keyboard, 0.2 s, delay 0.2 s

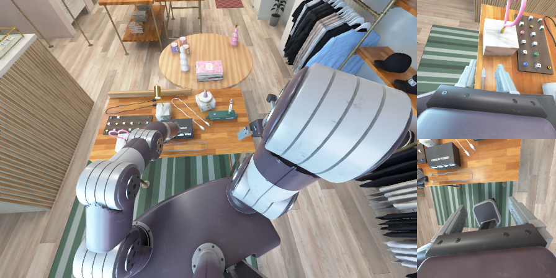R 169 517 327, -22 93 31, 97 15 21, 94. L -335 763 422, -75 66 1, 2 0 100, 45. Base. Camera 1669, 0 86 51, 100 0 0

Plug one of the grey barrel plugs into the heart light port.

L> f1
